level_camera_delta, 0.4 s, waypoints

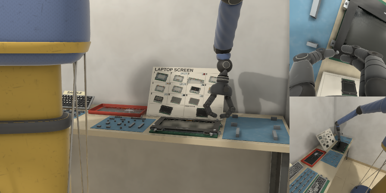R 366 409 1660, -13 97 -21, -99 -14 -1, 16, tips 0 -20 159, 15 18 160, -15 18 160. Base. Camera 442, 0 18 98, 100 0 0

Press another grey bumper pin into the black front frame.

R503500510510516491499t500500500i500500500m500499500 B500500500
